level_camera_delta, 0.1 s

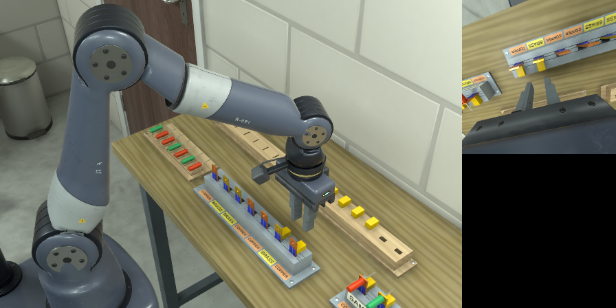R 102 747 731, 0 100 0, -57 0 82, 25. Base. Camera 827, -3 62 78, 100 4 0

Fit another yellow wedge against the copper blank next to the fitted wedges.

R547501507 B500500500
